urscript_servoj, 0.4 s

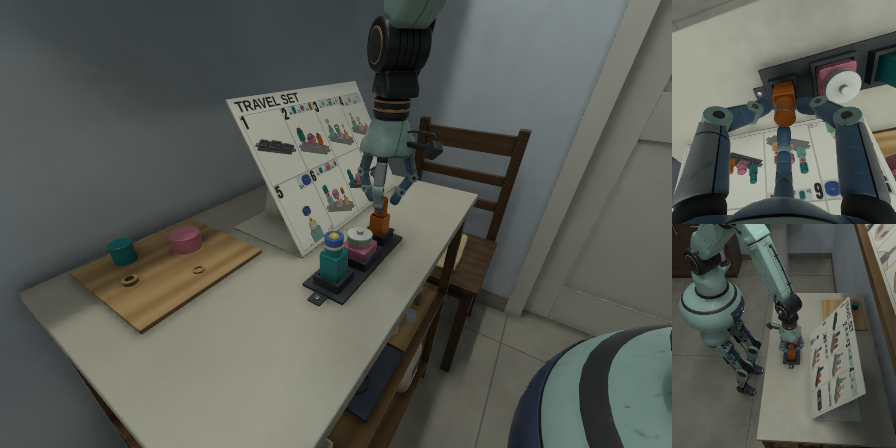R joints 24 36 110 4 30 -84, 428 -190 894, 1 0 -100, 54 84 0, 33, tips 0 -24 146, 22 12 146, -21 12 146. Torso joints 317. Base. Camera 115 239 1144, 62 -60 -50, -70 -72 1
servoj([0.4121, 0.6291, 1.9210, 0.0700, 0.5168, -1.4685])
rq_move(196)
set_thumb([0.000, -0.024, 0.146])
set_index([0.022, 0.012, 0.146])
set_middle([-0.021, 0.012, 0.146])
set_torso([0.317])
set_base([0.000, 0.000, 0.0000])

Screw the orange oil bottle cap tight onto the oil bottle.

servoj([0.4120, 0.6313, 1.9208, 0.0702, 0.5148, -1.4686])
rq_move(206)
set_thumb([0.000, -0.020, 0.146])
set_index([0.018, 0.010, 0.146])
set_middle([-0.018, 0.010, 0.146])
